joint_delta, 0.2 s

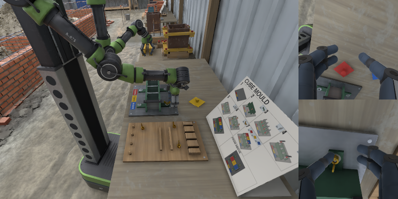R joints -23 29 52 40 -91 85, 536 47 896, -9 -5 -99, 45 -89 0, 42, tips 0 -35 146, 12 25 146, -12 24 146. L joints 68 -11 124 24 -80 145, 254 529 1013, 0 0 -100, 87 50 0, 39, tips 0 29 145, 12 -27 147, -12 -28 147. Torso joints 772. Base. Camera 638 -701 1500, -25 76 -60, 96 27 -6

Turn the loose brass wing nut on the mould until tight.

R490494522499495518495t500502499i500499500m500498500 L502502497502500498500t500501500i500500500m500500500 B500500500
